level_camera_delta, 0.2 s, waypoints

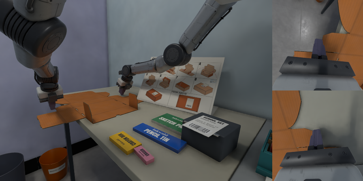R -99 232 932, -35 88 32, 75 5 66, 0. L -408 233 644, -21 93 31, 75 -5 66, 0. Base. Camera 260, 0 23 97, 100 -1 0

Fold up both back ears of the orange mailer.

R492510495501500499501 L506513507499500501500 B500500500
